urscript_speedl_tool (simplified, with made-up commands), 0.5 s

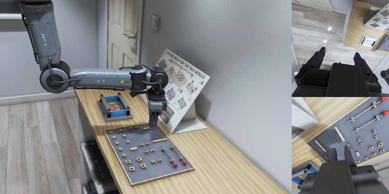R 72 580 926, -1 100 0, 4 0 -100, 26. L -208 110 1576, 0 100 0, 40 0 -91, 94. Base. Camera 665, 3 44 90, 100 -8 0

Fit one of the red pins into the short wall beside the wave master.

right: speedl(in_tool([0.106, 0.201, 0.012, 0.01, 0.00, 1.44]), a=5)
right: rq_move(184)
left: speedl(in_tool([0.000, 0.000, 0.000, 0.00, 0.00, 0.00]), a=5)
left: rq_move(0)
set_base([0.000, 0.000, 0.000])
